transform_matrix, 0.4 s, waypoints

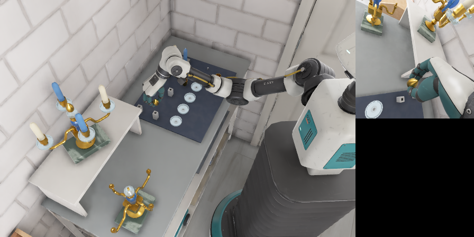R 559 -338 218, -3 -4 -100, 87 50 -5, 18, tips 15 30 124, 24 63 126, 6 62 125, -10 42 56, -22 42 51. Base. Camera 487 501 1272, -2 -58 -82, -100 4 -1
matrix: -0.497 0.867 -0.030 0.559 0.867 0.496 -0.039 -0.338 -0.019 -0.045 -0.999 0.218; gripper: 0.018; thumb: 0.015 0.030 0.124; index: 0.024 0.063 0.126; middle: 0.006 0.062 0.125; ring: -0.010 0.042 0.056; little: -0.022 0.042 0.051
base: 0.000 0.000 0.000

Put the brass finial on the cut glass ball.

matrix: -0.497 0.867 -0.029 0.558 0.868 0.496 -0.040 -0.336 -0.021 -0.045 -0.999 0.219; gripper: 0.003; thumb: 0.017 0.041 0.121; index: 0.023 0.057 0.124; middle: 0.006 0.058 0.123
base: -0.009 0.110 0.122
